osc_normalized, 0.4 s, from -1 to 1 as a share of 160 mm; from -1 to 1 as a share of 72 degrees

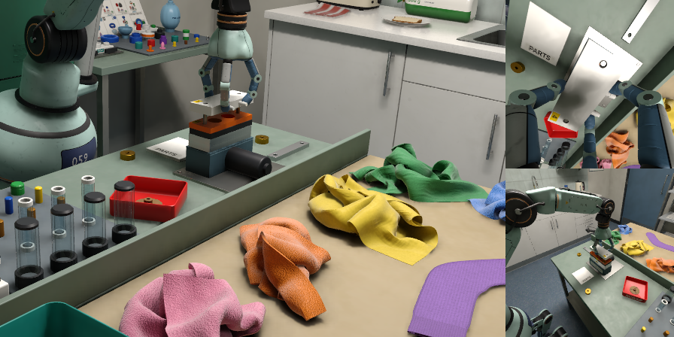R 533 -168 153, 1 -1 -100, 98 -19 1, 67, tips 0 -47 147, 33 19 146, -33 19 146. Base. Camera 1167 -1484 570, -37 86 -36, 91 42 6

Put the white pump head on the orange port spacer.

[0.000, 0.000, -0.020, 0.000, 0.000, 0.000, 0.27, 0.000, 0.000, 0.000, 0.000, 0.000, 0.000, 0.000, 0.000, 0.000, 0.000, 0.000, 0.000]
